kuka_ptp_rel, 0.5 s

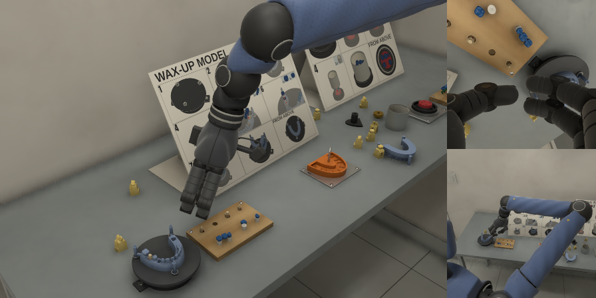R joints 123 26 -103 120 -57 22 52, 610 80 83, 2 32 -95, -76 62 19, 7, tips 0 -15 158, 15 14 160, -15 14 160. Torso joints 461. Base. Camera -37 364 658, 75 -39 -54, -47 -88 -1

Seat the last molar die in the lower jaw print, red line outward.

PTP_REL {A1 -0.89, A2 2.04, A3 -6.74, A4 -5.58, A5 -0.21, A6 10.80, A7 -35.99}
GRIP(7.1)
SET_torso({t1 1.1})
